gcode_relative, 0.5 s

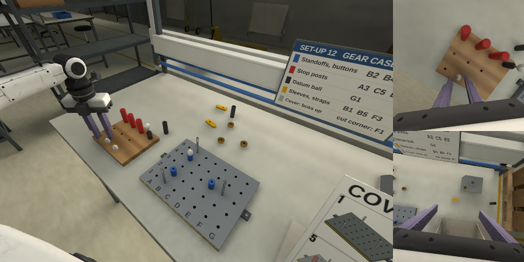R 438 -334 309, 28 -9 -95, -31 -95 0, 128. L 455 525 57, 0 0 -100, 38 -93 0, 35. Base. Camera 148 31 500, 69 27 -67, 37 -93 0

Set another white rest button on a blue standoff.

T2 G91 G1 X1.2 Y-0.9 Z-17.2
